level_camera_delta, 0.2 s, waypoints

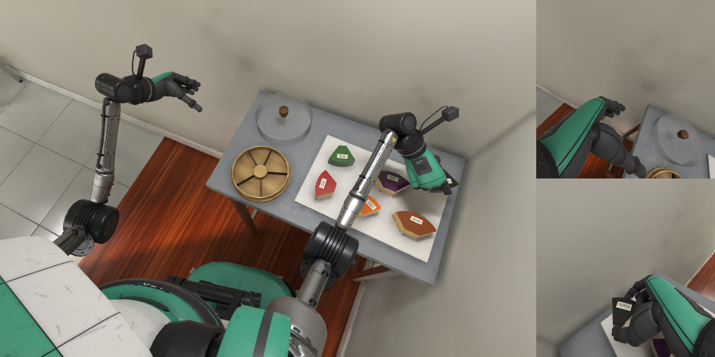R 414 719 281, 65 76 9, 14 0 -99, 34, tips 15 13 124, 15 79 125, 7 44 66, -10 40 59, -21 40 54. L -239 636 513, 74 68 -4, 23 -31 -92, 96, tips 15 12 123, 21 -106 124, 4 -106 125, -13 -107 122, -28 -104 102. Base. Camera 819, -6 92 38, 100 6 0

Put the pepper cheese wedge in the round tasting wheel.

R479486505500485500485t501516498i501485498m500500497r500501499l500501498 L500500500 B500500500
